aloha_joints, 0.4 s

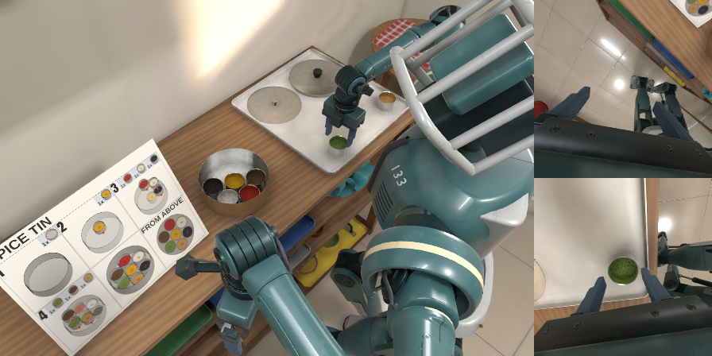R joints 73 86 -94 136 -106 77 -20, 284 -321 70, 0 0 -100, -95 32 0, 62. L joints 15 114 10 125 -56 97 -144, 285 350 332, 0 0 -100, 0 -100 0, 110. Torso joints 390. Base. Camera 172 581 1006, 22 -58 -79, -93 -36 0
[0.262, 1.987, 0.183, 2.181, -0.974, 1.687, -2.513, 1.00, 1.279, 1.506, -1.633, 2.374, -1.844, 1.339, -0.346, 0.56, 0.390, 0.000, 0.000, 0.000]

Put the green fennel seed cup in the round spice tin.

[0.261, 1.987, 0.183, 2.181, -0.974, 1.687, -2.513, 1.00, 1.256, 1.508, -1.648, 2.366, -1.872, 1.313, -0.347, 0.69, 0.390, 0.000, 0.000, 0.000]
